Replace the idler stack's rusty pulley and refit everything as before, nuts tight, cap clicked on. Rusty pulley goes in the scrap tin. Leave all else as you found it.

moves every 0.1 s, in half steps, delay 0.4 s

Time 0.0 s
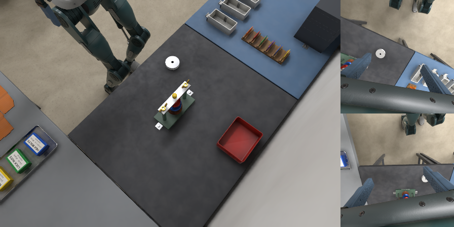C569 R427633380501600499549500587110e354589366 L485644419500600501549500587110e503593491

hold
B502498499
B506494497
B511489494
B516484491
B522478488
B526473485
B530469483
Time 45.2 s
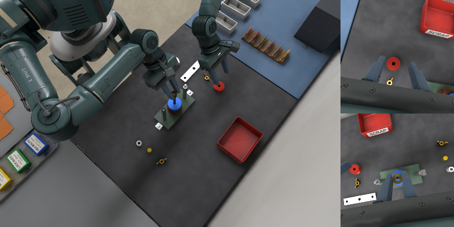C569 R498676332538587467434500425021e429628293 L541687357538587467434500425053e538609441

R393610437 L390502442e461496397
R406596445 L403500448e459498411
R432564462 L431500464
R460534478 L460502481
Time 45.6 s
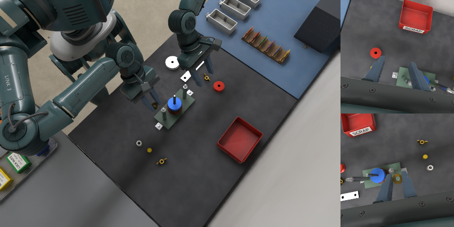C569 R480688321538587467434500425021e404635284 L521680346538587467434500425057e533604422

R483512489 L485500490
hold
hold
hold
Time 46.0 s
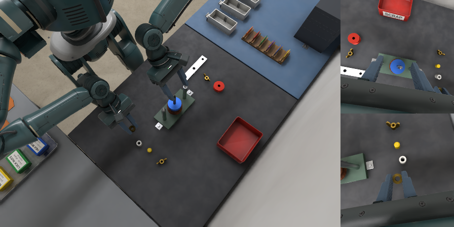C569 R462705311538587467434500424021e384640283 L503680337538586467434500425061e526604408

R501504498 L500514500
R501510498 L500530500
R501516498 L500550500
R502520501 L502564501
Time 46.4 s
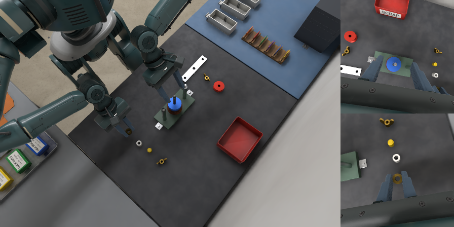C569 R461706310538587467434500425021e383640284 L502680336538586467434500425061e525604407

R502522501 L502574501
R500522500 L501572498e499540484
R500518500 L500556500e494530484
R500512500501500498500 L500538500
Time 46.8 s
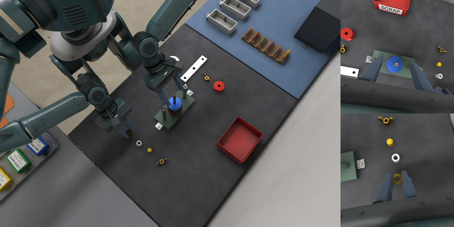C569 R461709309537587467434500425021e383641284 L502690336538587467434500425061e526610405

R500508500 L500520500
R500504500500500500512 L500508500500500500478
R500502500 L500502500
hold
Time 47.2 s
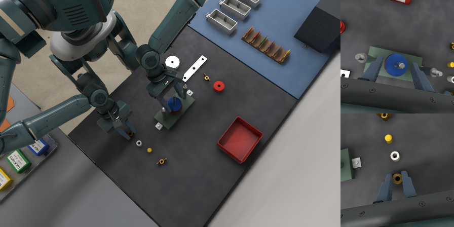C569 R461713310538587467434500424021e383643284 L502702336538586467434500425061e525617402

hold
R500496500 L500496500
R500478500 L498476499
R500452500 L500452500
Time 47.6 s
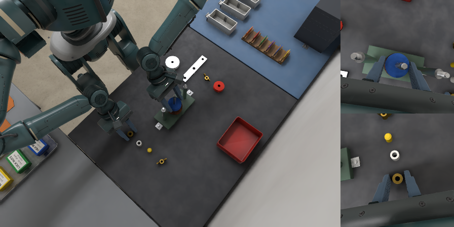C569 R461714310538587467434500424033e383643284 L502703336538586467434500425049e525618402

R499420502e492460494 L499426502
R502398501e493448492 L502410501
R509388504e505444494 L504416502
R522394515 L515436505
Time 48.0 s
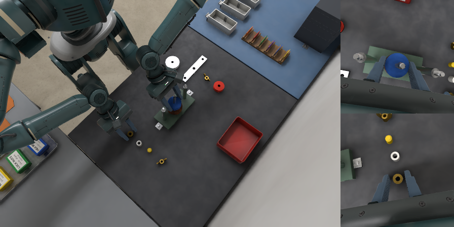C569 R461707309538587467434500425033e383641284 L502696336538587467434500425049e526615403

R551418532 L544466510
R579448548 L574492516e525494550
R601474558 L605510522e533504565
R611492565 L625522527e536516573
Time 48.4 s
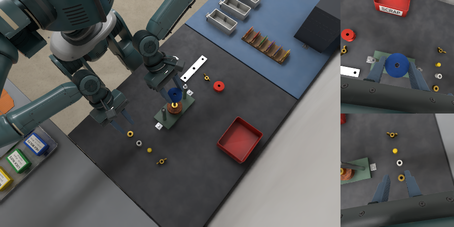C569 R465684312538586467434500425033e384630282 L504680337538586467434500425049e526605408

R610500567 L634552530e536538569
R603500563 L634580530e529552554
R582500551 L626596528e523560540
R558500535 L612596526e515560523
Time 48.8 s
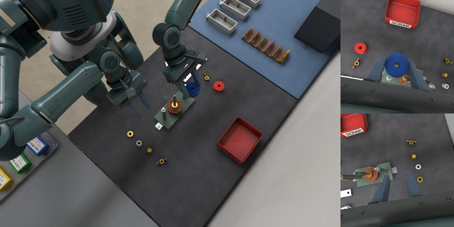C569 R486679325538587467434500425033e412628286 L527684342538587467434500425049e533606422

R531500518 L582572520e508542511
L552542512e504524506
L525516503
hold
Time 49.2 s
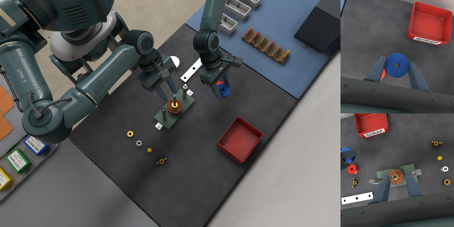C569 R501679334537587467434500425033e432628295 L551701347537587467434500425049e538618431

hold
R500500500
hold
hold
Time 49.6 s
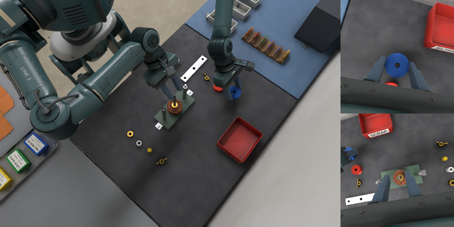C569 R503679335538587467434500425033e433628296 L558707349538587467434500425049e539621431

R500516500 L498504499
R500534500 L499508497
R500556500 L501516498
R500572500 L501520498
R499580502 L500524500
R500578500 L500524500
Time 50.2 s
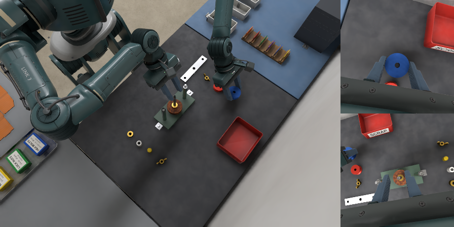C569 R503684335538587467434500425033e433630296 L558708348538587467434500425049e538622431

R500562500e505526509 L500518500
R500544500 L500512500
R500522500 L500506500
R500510500500500500478 L500504500500500500512
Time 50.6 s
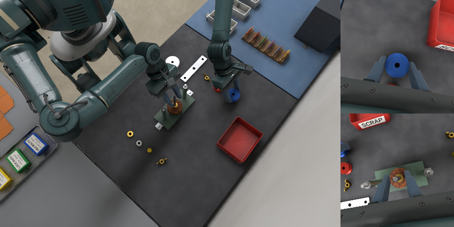C569 R503701335538587467434500425033e433639297 L558713348538587467434500425049e538625430

hold
hold
hold
R500496500 L499496502
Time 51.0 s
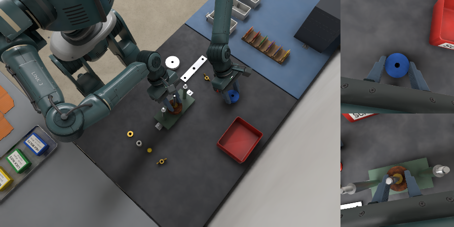C569 R503705335538586467434500425026e433641298 L558715348538587467434500425053e538626429

R500476500 L499478502
R500452500 L500454500
R498422499 L500420500e501452521
R498404499 L496396500e498438521
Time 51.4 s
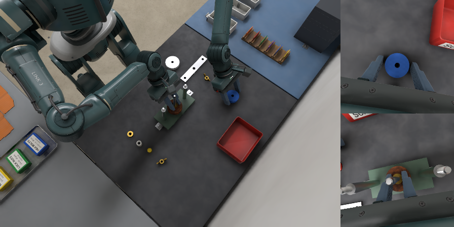C569 R503705335538587467434500425021e433642298 L558714349538587467434500425061e538626430

R496404498 L478388496e494434517
R491418491 L452394490500500500503
R472448471 L422418482
R452478448 L394448475502500501505
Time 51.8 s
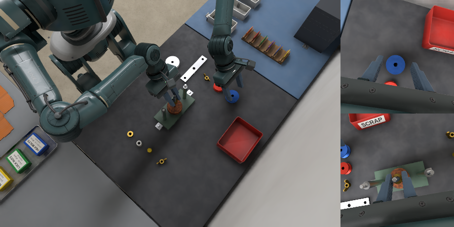C569 R503690335538586467434500425021e433634296 L557699348538586467434500425061e538617433

R433494423 L374476470e480470446
R419500407 L364492469e474478430
R411502403 L366500470e469486422
R412502406 L374502472e465492421
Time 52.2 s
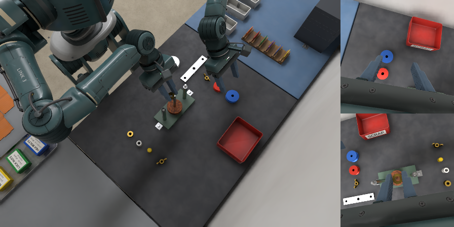C569 R497678329538586467434500425021e425628291 L542681345538587467434500425068e536607432

R423500416 L393502477e466494432
R438500432 L419502483e470496448
R461500457 L452502490
R482500478 L480500495
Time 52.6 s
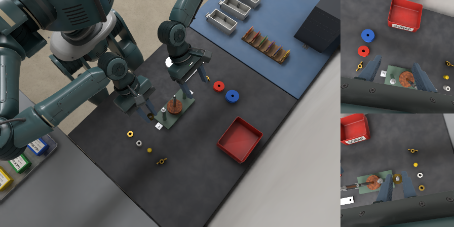C569 R477678306538586467434500425021e397627283 L511680338538587467434500425068e529603415

R495500493 L496500498
hold
hold
L500512500
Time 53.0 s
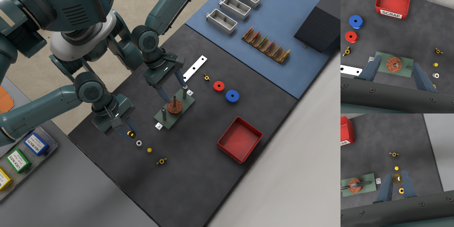C569 R469678298538586467434500425021e381627283 L502680336538587468435500424068e525602407

L500526500
L500546500500502500500
L502562501
L502574501
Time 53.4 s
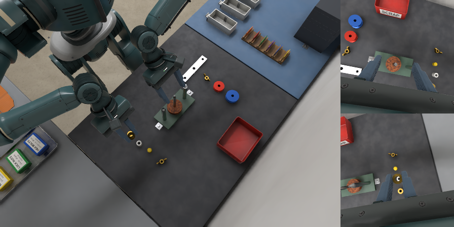C569 R469678298538586467434500425021e381627283 L502681336538587467434500425068e525603407

L500578500e497546479
L500574500e494542479
L500568500e496540485
L500552500
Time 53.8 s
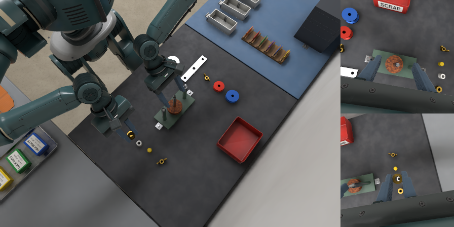C569 R469678298538586467434500425021e381627283 L502693336537587467434500425068e525611404

L500534500
L500518500
L500506500500500500479
hold
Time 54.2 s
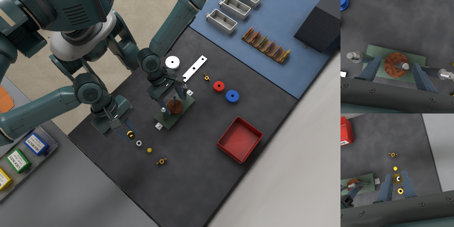C569 R469678298538587467434500425021e381627283 L502708336537587467434500425068e524619401

L500500500
hold
L500496500
L500478500
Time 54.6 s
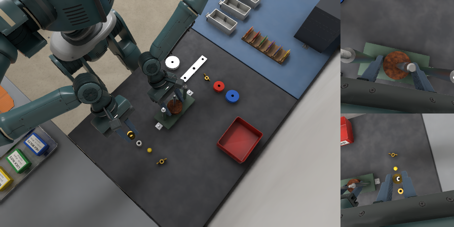C569 R469678298538586467434500425021e381627283 L502710336537587467434500425058e524621400

L500452500
L500420500e505446518
L500396500e502432523
R500500500 L497392501e499432524
L500408500e499444524
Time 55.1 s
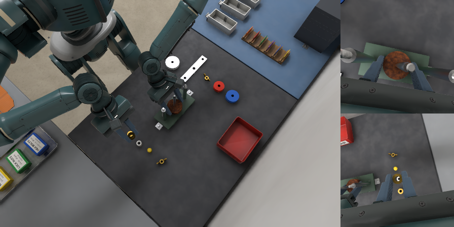C569 R469678298538587467434500425021e381627283 L502707336537587467434500425058e525618401

L518438491e503466521
L539468479500502500500e506488516
L567488464e511506514
L591496451498504499500e513516511
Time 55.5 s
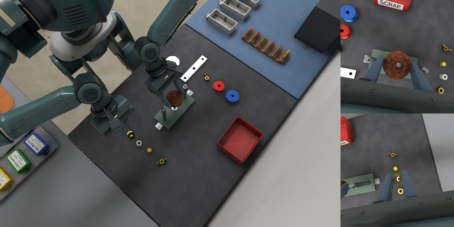C569 R469678298538586467434500425021e381627283 L502686336537587467434500425058e525605406

L609500440498506499500e511524505
L621504434498508499500e507532495
L625526432498508499500e502552479
L623552431498506499500e492572461
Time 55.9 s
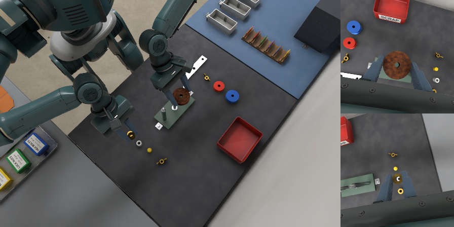C569 R469678298538586467434500425021e381627283 L515680329537587467432500426058e527605409

L607572441498506499500e484580455
L589576450
L564560464499504497500
L541538475
